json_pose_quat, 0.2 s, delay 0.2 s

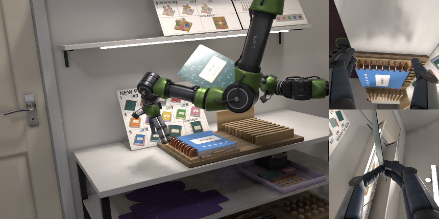R 394 91 1110, 56 69 46, -80 30 53, 0, tips 0 -6 144, 12 5 146, -12 6 146. L 496 441 896, -2 -20 -98, 100 -8 0, 126, tips 0 73 146, 12 -71 147, -12 -71 146. Base. Camera -792 1001 1295, 89 -41 -21, -43 -90 -8
{"right": {"position": [0.394, 0.091, 1.110], "rotation": [0.618, -0.066, 0.518, 0.588], "gripper": 0.000, "thumb": [0.000, -0.006, 0.144], "index": [0.012, 0.005, 0.146], "middle": [-0.012, 0.006, 0.146]}, "left": {"position": [0.496, 0.441, 0.896], "rotation": [0.068, 0.730, 0.675, -0.075], "gripper": 0.126, "thumb": [0.000, 0.073, 0.146], "index": [0.012, -0.071, 0.147], "middle": [-0.012, -0.071, 0.146]}, "base": [0.000, 0.000, 0.000]}

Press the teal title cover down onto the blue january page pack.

{"right": {"position": [0.371, 0.148, 1.046], "rotation": [0.608, 0.111, 0.532, 0.579], "thumb": [0.000, 0.019, 0.128], "index": [0.012, -0.018, 0.133], "middle": [-0.012, -0.017, 0.133]}, "left": {"rotation": [0.069, 0.730, 0.675, -0.075], "index": [0.012, -0.072, 0.146]}}
